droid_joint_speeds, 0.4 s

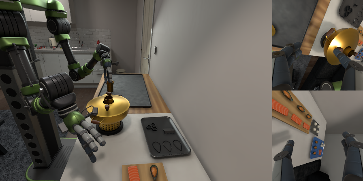R joints 40 18 111 4 -106 7, 554 -604 209, 67 -58 -46, 28 -39 88, 126, tips 0 -75 146, 12 74 147, -12 74 147. L joints -20 11 126 39 -85 150, 493 -41 218, 15 -34 -93, 38 -85 37, 87, tips 0 53 146, 12 -51 147, -12 -51 147. Torso joints 647. Camera 664 -884 547, 2 91 -42, 100 0 4

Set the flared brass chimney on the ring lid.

[0.00, 0.00, 0.00, 0.00, 0.00, 0.00, 0.00, 0.000, 0.000, 0.000, 0.000, 0.000, 0.000, 0.000, 0.000, 0.000, 0.39, -0.20, 0.28, -0.18, -0.32, 0.06, 0.30, 0.000, 0.000, 0.000, 0.000, 0.000, 0.000, 0.000, 0.000, 0.000, 0.000]
